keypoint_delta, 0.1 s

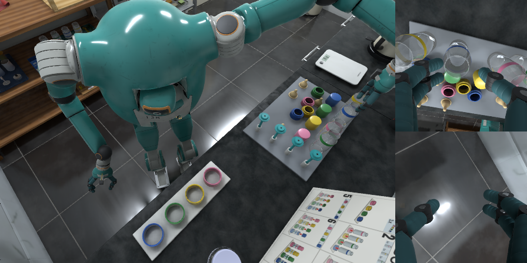R -457 1071 294, -24 86 -45, -92 -34 -17, 61, tips 0 -39 145, 12 39 146, -12 39 146. L 615 575 477, 0 100 -1, -57 -1 -82, 49, tips 0 33 146, 12 -32 147, -12 -32 147. Base. Camera 1536, 3 86 51, 100 -3 0

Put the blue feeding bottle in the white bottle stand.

R500500500496498499504502501t500500500i500500500m500500500 L501520507497500496503500504t500500500i500500500m500500500 B500500500
